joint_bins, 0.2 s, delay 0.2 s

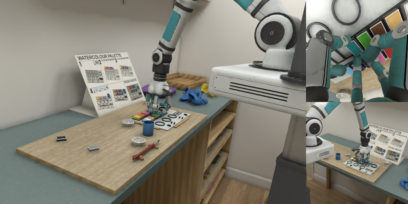R joints 4 45 111 0 23 -16, 537 -31 39, 0 0 -100, 98 21 0, 24, tips 0 -31 147, 26 -8 108, 8 12 147, -8 12 147, -26 -8 109. Torso joints 778. Base. Camera -186 875 406, 62 -74 -27, -75 -65 9

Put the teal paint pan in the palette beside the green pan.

128 128 128 128 128 128 62 128 128 126 128 128 128 129 130 128 127 130 128 128 128 128 128 128 128 128
